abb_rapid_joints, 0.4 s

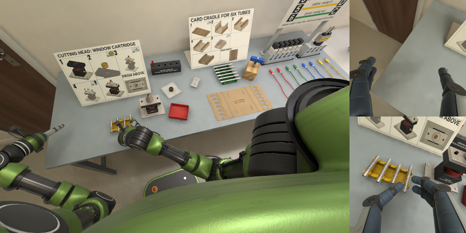R joints -51 -4 118 2 -67 104, 448 103 69, 75 -3 -66, 22 -93 29, 17, tips 0 -18 145, 12 16 147, -12 16 147. L joints 47 4 120 55 -101 72, 493 471 122, 60 21 -77, 35 -94 2, 126, tips 0 75 145, 12 -74 147, -12 -74 147. Torso joints 619. Base. Camera 92 -19 755, 43 -15 -89, -32 -95 0
T_ROB_R: MoveAbsJ [-50.9,-4.1,117.8,1.6,-67.5,103.8], vmax, fine, tool0;
T_ROB_R: g_MoveTo 16.5;
T_ROB_R: Set_thumb [0.0,-17.5,145.3];
T_ROB_R: Set_index [11.5,16.1,146.8];
T_ROB_R: Set_middle [-11.5,16.1,146.8];
T_ROB_L: MoveAbsJ [46.7,3.5,119.6,54.5,-100.8,71.6], vmax, fine, tool0;
T_ROB_L: g_MoveTo 126.1;
T_ROB_L: Set_thumb [0.0,75.2,145.4];
T_ROB_L: Set_index [11.5,-74.1,146.5];
T_ROB_L: Set_middle [-11.5,-74.1,146.5];
Set_torso [619.0];
Set_base [0.0,0.0,0.0];

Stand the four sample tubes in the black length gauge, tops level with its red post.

T_ROB_R: MoveAbsJ [-50.3,-5.1,113.4,2.6,-62.2,102.4], vmax, fine, tool0;
T_ROB_R: g_MoveTo 16.1;
T_ROB_R: Set_thumb [0.0,-17.0,145.4];
T_ROB_R: Set_index [11.5,16.5,146.2];
T_ROB_R: Set_middle [-11.5,16.5,146.2];
Set_base [0.0,-0.1,0.0];
